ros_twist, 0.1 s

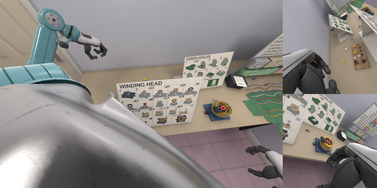R 340 -331 252, 0 0 -100, 98 17 0, 57, tips 15 10 124, 24 82 125, 7 83 125. L 284 519 380, 0 0 -100, -94 35 0, 9, tips 18 -30 106, 18 -64 108, 6 -44 74. Base. Head 39 58. Camera 76 43 730, 41 33 -85, 63 -78 0

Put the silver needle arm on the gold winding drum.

right_twist: {linear: {x: 0.000, y: 0.000, z: 0.000}, angular: {x: 0.00, y: 0.00, z: 0.00}}
right_gripper: {position: 0.057}
right_thumb: {thumb_x: 0.000, thumb_y: 0.000, thumb_z: 0.000}
right_index: {index_x: 0.000, index_y: 0.000, index_z: 0.000}
right_middle: {middle_x: 0.000, middle_y: 0.000, middle_z: 0.000}
left_twist: {linear: {x: -0.010, y: 0.007, z: -0.166}, angular: {x: 0.00, y: 0.00, z: -0.11}}
left_gripper: {position: 0.026}
left_thumb: {thumb_x: -0.006, thumb_y: 0.040, thumb_z: 0.011}
left_index: {index_x: -0.004, index_y: -0.051, index_z: 0.015}
left_middle: {middle_x: 0.000, middle_y: 0.000, middle_z: 0.000}
cmd_vel: {linear: {x: 0.000, y: 0.000}, angular: {z: 0.00}}
head: {pan: 0.00, tilt: 0.00}
